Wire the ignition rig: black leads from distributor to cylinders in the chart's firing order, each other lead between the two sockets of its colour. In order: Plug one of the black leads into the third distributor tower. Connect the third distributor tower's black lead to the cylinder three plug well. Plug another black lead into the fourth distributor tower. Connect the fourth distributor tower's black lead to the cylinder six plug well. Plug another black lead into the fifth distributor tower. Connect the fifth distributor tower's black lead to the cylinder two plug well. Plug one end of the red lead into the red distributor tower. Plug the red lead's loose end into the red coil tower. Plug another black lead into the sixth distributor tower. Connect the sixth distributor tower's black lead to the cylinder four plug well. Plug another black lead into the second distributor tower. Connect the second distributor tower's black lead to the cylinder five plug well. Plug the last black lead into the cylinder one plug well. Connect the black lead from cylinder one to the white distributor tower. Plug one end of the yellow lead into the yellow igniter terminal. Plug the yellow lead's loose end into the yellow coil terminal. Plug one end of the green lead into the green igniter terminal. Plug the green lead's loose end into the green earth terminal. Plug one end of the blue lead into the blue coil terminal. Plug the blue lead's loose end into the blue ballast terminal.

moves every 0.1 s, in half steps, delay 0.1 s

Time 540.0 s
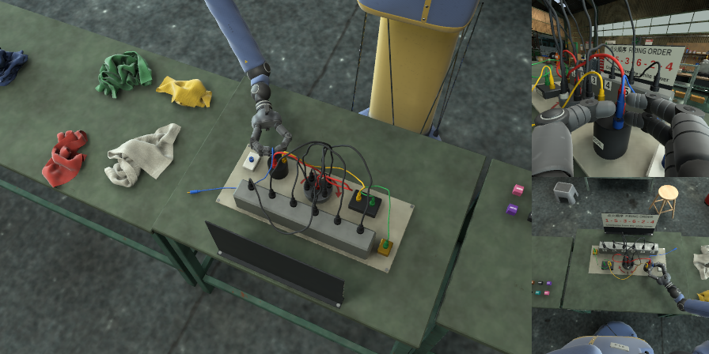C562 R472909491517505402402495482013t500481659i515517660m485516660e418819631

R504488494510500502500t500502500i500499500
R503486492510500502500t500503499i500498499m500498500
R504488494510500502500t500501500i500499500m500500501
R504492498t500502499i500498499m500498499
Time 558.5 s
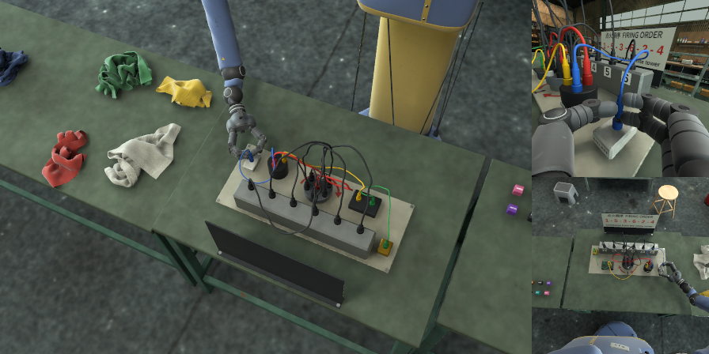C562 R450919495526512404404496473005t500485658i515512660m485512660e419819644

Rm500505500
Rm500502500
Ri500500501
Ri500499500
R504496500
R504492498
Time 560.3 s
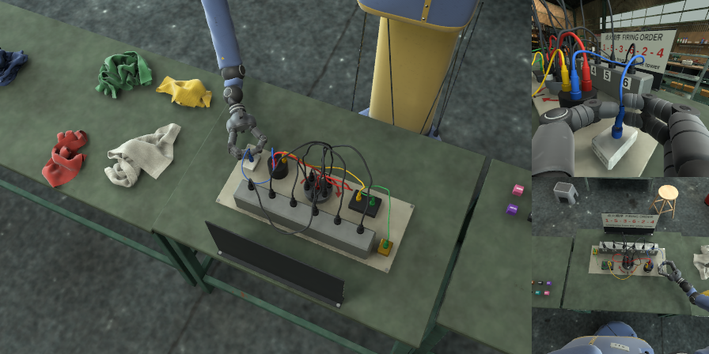C562 R451916493526512404404496473002t500488656i515510658m485514659e419818644

Rt500515490i500488494m500485492
Rm500484492
Rt500516491
hold
R503500503
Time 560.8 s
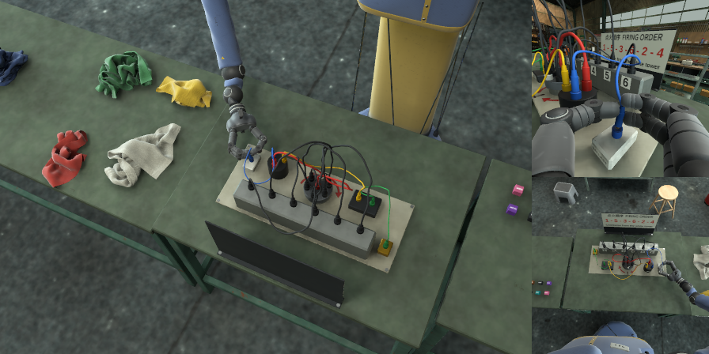C562 R451916493526512404404496473001t500488657i515509658m485514659e419818644

R506506504
R507516506
R506524504
R506530504
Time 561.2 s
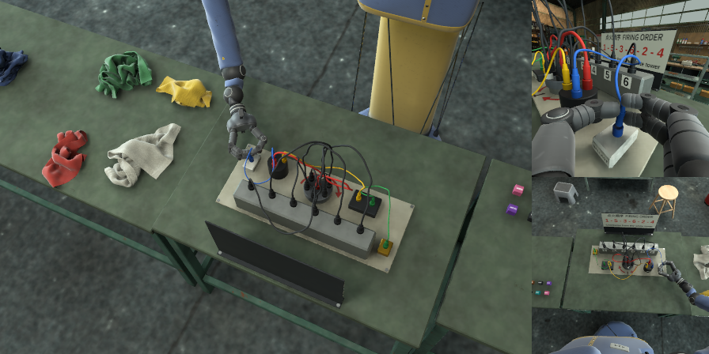C562 R451917494526511404404495473001t500488657i515509658m485514660e419819643

R506532504
R504534505
hold
R502528506
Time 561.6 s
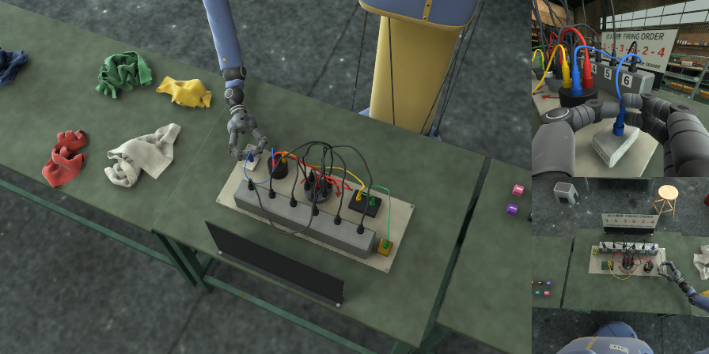C562 R451918493526511404404494473001t500488657i515509658m485514660e420820643

R502516506
R504506505
hold
R504506505
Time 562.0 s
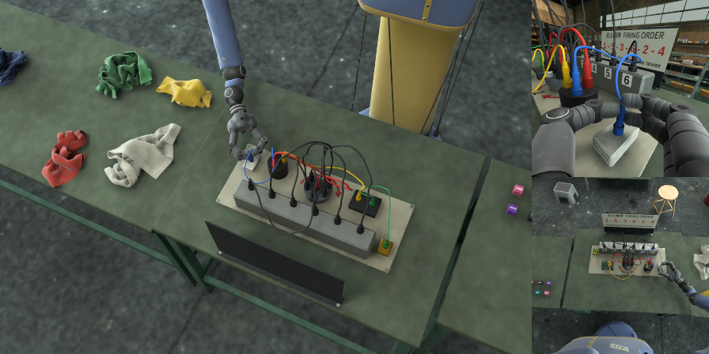C562 R451918493526512404404495473001t500488657i515509658m485514660e419819644

R504506505
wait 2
R503504503
R503500503
R503498503
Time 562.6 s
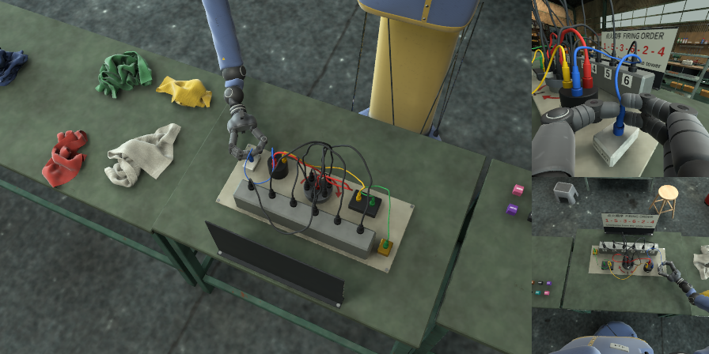C562 R451918494526512404404495473001t500488657i515509658m485515660e419819644

R503496503
hold
hold
R503502503t500516489i500488493m500482491
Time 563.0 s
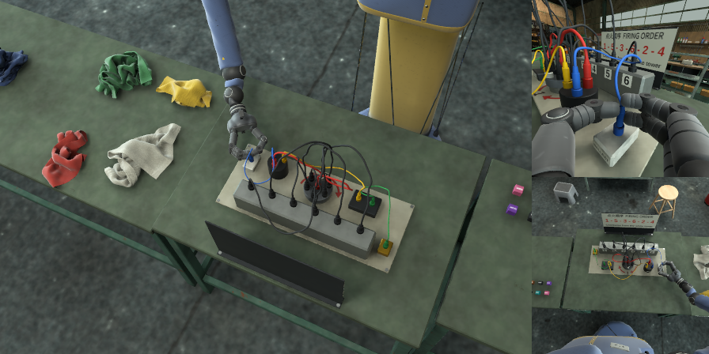C562 R451918494526512404404496473001t500488657i515509658m485515660e419819644

R503508503t500516490m500483491
R503506503t500511493i500493496m500487494
R503502503t500501499i500502500m500496498
Rt500494501i500508501m500502499
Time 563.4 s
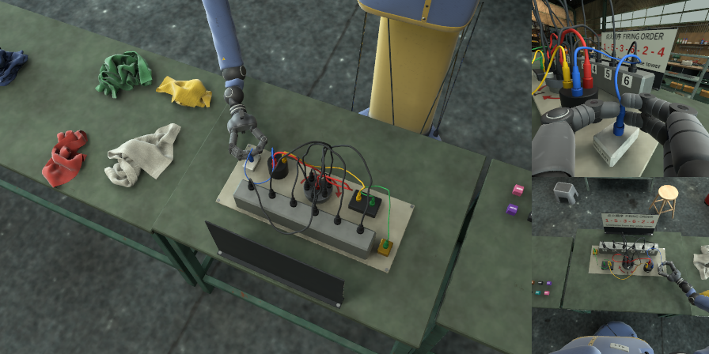C562 R451918494526512404404495473001t500488657i515509658m485515660e420819644

R503500503t500493502i500508502m500503500
R502496510t500493501i500507501
R500490520t500496501m500502500
R495486530t500499500i500501500m500501500e497484512
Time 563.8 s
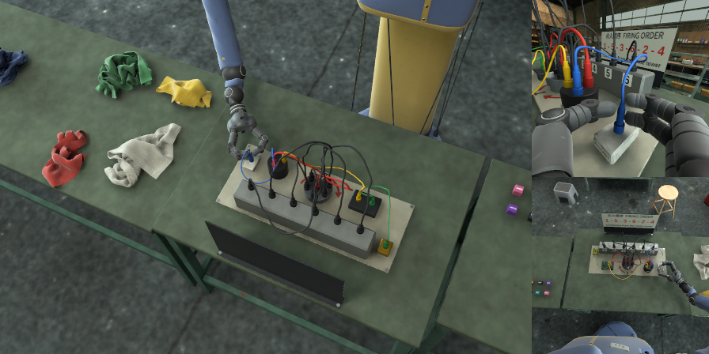C562 R451918495526512404404496473014t500481659i515518660m485517660e419818646

R494486533e495480513
R497490519m500499500
R501496506500500500500
hold
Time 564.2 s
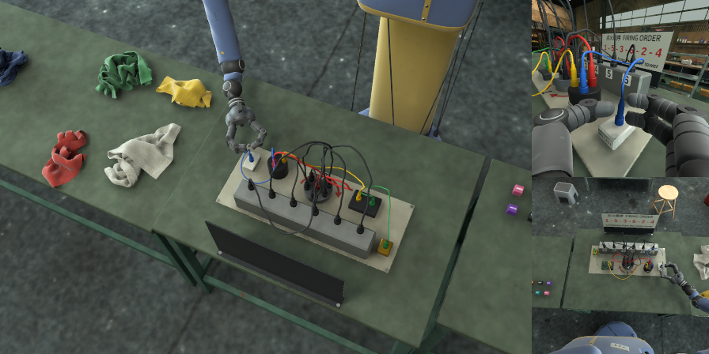C562 R450916500526512404404496473015t500480659i515518660m485518660e419815647

hold
R500488520t500496500i500504500m500505500
R494476542t500487501i500513500m500513500
R486466558i500512500
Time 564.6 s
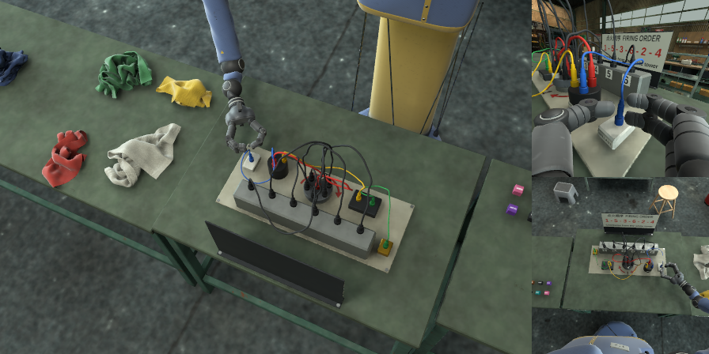C562 R449915503526512404404496474018t500479659i515520660m485519660e418812651

R486458565
R485440563t500497500
R487426556t500499499
R492424538
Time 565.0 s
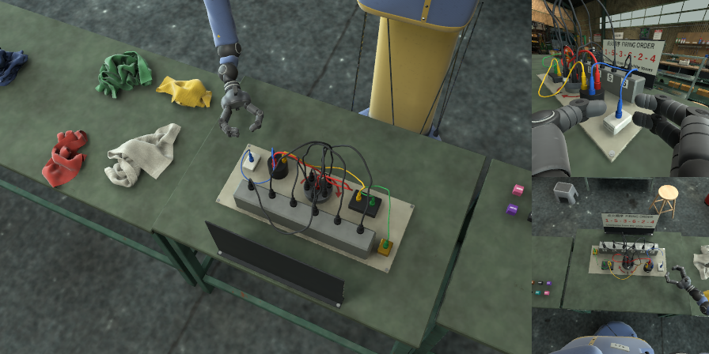C562 R445904517525512404404496474040t500468659i515530660m485530660e417797662

R497428523
R499442513
R499458509
R500476504
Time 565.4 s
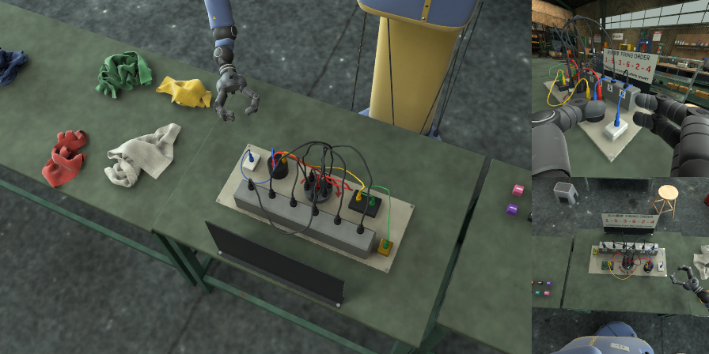C562 R444890522526512404404496474040t500468658i515530660m485530660e417787668

hold
hold
hold
hold
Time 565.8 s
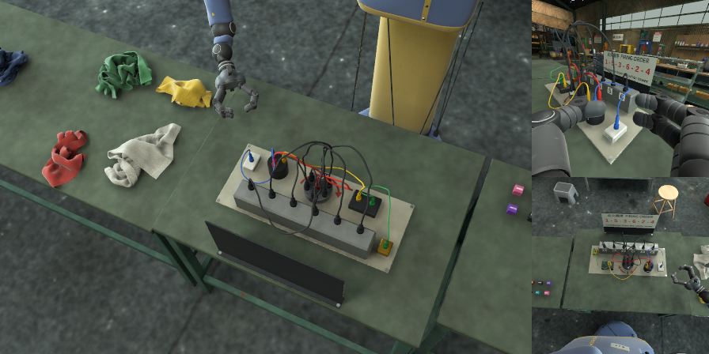C562 R443889522526512404404496473040t500468658i515530660m485530660e417786668

R505496502
hold
hold
hold
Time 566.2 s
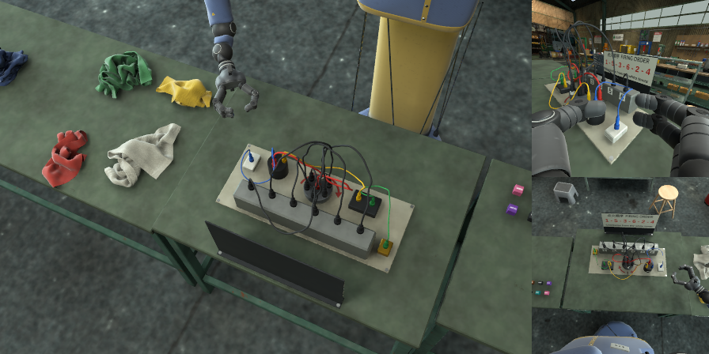C562 R444888522526512404404496473040t500468658i515530660m485530660e417786668

hold
hold
hold
hold
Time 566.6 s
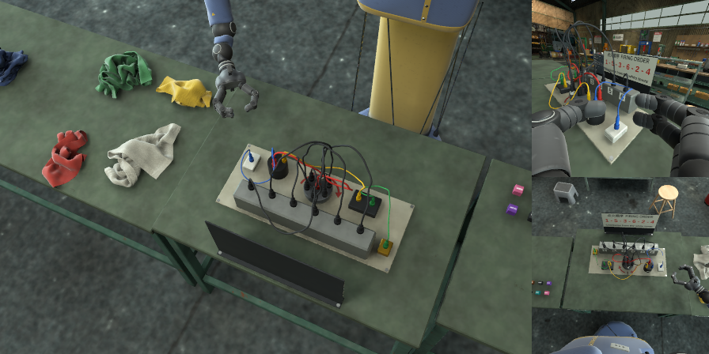C562 R444888522526512404404496473040t500468658i515530660m485530660e417786668

hold
hold
hold
hold
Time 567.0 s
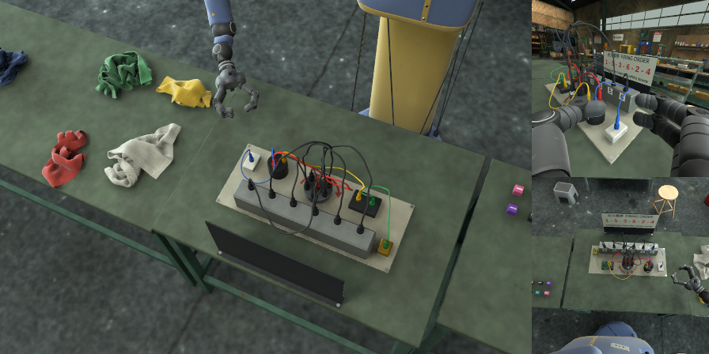C562 R444888522526512404404496473040t500468658i515530660m485530660e417786668

done
